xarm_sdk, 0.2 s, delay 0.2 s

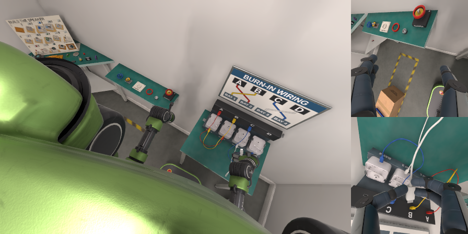R 396 -244 163, 47 8 -88, -48 86 -18, 7, tips 0 -11 126, 12 11 130, -12 15 131. L 415 291 181, 38 51 -77, 19 -86 -48, 126, tips 0 75 145, 12 -74 147, -12 -74 147. Base. Camera 84 29 998, 38 20 -90, 46 -89 0
right.set_servo_cartesian([396.2, -244.4, 162.8, -168.3, 26.1, -145.6])
right.set_gripper_position(49)
right.move_thumb(0.0, -11.3, 126.4)
right.move_index(11.5, 11.1, 130.1)
right.move_middle(-11.5, 15.1, 130.5)
left.set_servo_cartesian([415.2, 291.1, 181.5, -148.3, -24.9, -2.0])
left.set_gripper_position(850)
left.move_thumb(0.0, 75.2, 145.4)
left.move_index(11.5, -74.0, 146.6)
left.move_middle(-11.5, -74.0, 146.6)
base.move(0.0, 0.0, 0.0)

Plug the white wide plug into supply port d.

right.set_servo_cartesian([451.0, -312.1, 184.7, -181.2, 14.1, -162.5])
right.set_gripper_position(0)
right.move_thumb(0.0, 0.1, 119.1)
right.move_index(11.5, 0.7, 123.9)
right.move_middle(-11.5, 2.9, 124.2)
left.set_servo_cartesian([416.0, 290.5, 181.3, -148.2, -24.8, -2.0])
left.move_index(11.5, -74.1, 146.5)
left.move_middle(-11.5, -74.1, 146.5)
base.move(-0.1, 0.0, 0.0)
